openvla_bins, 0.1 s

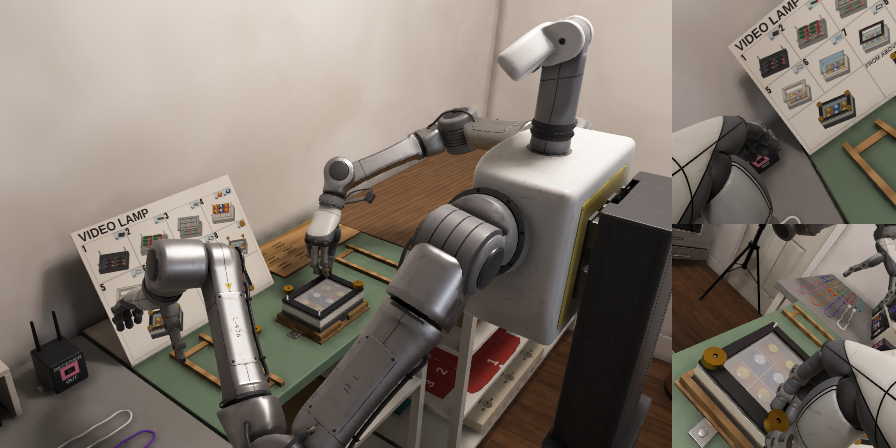R -24 107 1463, 0 90 43, -43 39 -81, 16, tips 16 34 134, 25 68 135, 7 65 134, -11 47 60. L -318 206 1072, 0 89 45, 78 29 -56, 104, tips 7 24 126, 25 -126 126, 7 -126 127, -11 -127 123. Base. Camera 830, 1 -89 -45

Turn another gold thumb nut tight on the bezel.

128 128 127 128 124 128 2 128 126 129 129 129 129 128 128 128 128 128 128 128 128 128 128 128 128 255 128 128 128 128 128 128 128 128 128 128 128 128 128 128 128
